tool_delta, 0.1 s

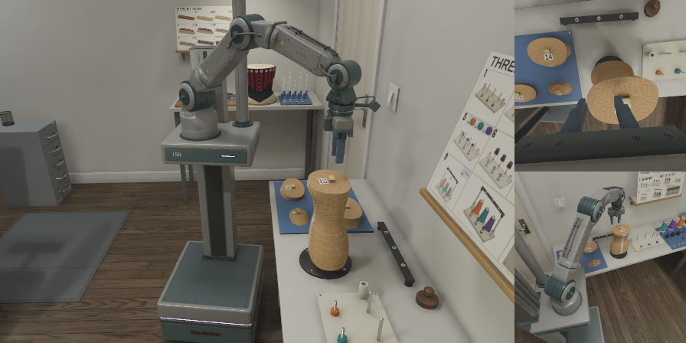R 220 411 985, 0 100 0, 1 0 -100, 44. Base. Camera 740, -1 42 91, 100 2 0

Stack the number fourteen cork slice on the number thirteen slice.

R522453509500500500500 B500500500
